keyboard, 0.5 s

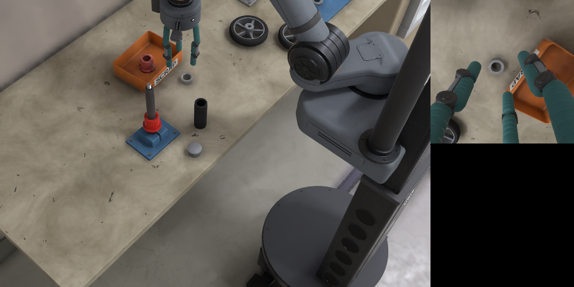R -45 1141 1077, 0 100 0, -78 -1 -62, 58. Base. Camera 2064, 3 82 57, 100 -4 0

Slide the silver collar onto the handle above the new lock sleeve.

> d15 f79 w32 e3
